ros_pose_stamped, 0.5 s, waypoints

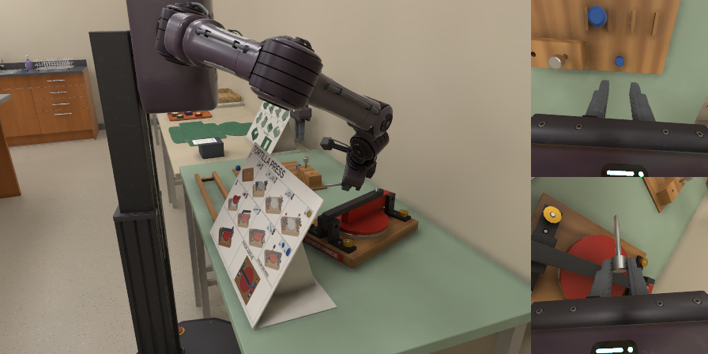R 467 -141 993, 3 67 -75, 41 67 62, 20. L 464 418 968, 0 0 -100, -13 99 0, 28. Base. Camera 118 -1068 1396, 13 92 -37, 99 -14 -2
right_pose: {position: {x: 0.4670, y: -0.1408, z: 0.9931}, orientation: {x: -0.199, y: -0.913, z: -0.352, w: 0.059}}
right_gripper: {position: 0.0196}
left_pose: {position: {x: 0.4642, y: 0.4184, z: 0.9684}, orientation: {x: 0.067, y: -0.998, z: 0.001, w: 0.000}}
left_gripper: {position: 0.0276}
base: {forward: 0.0000, left: 0.0000, turn_left: 0.000}

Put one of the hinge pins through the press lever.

right_pose: {position: {x: 0.4656, y: -0.2701, z: 0.9741}, orientation: {x: -0.368, y: -0.845, z: -0.312, w: 0.232}}
right_gripper: {position: 0.0000}
left_pose: {position: {x: 0.4643, y: 0.4181, z: 0.9686}, orientation: {x: 0.067, y: -0.998, z: 0.001, w: 0.000}}
base: {forward: 0.0000, left: -0.0001, turn_left: 0.000}
